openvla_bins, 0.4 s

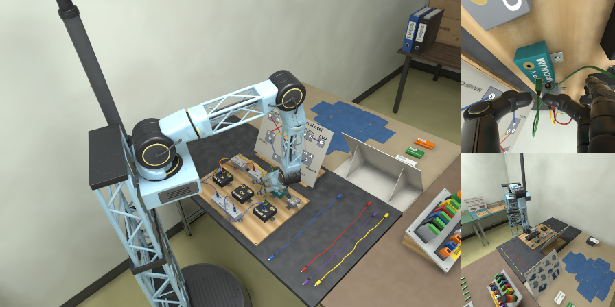R 236 151 1799, -11 18 98, -94 29 -16, 17, tips 0 -23 157, 30 97 175, 0 17 160, -30 99 175. Camera 1393, -11 -75 -66

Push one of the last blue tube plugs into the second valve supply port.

134 97 101 75 154 113 28 128 129 128 128 143 117 128 128 128 128 142 118
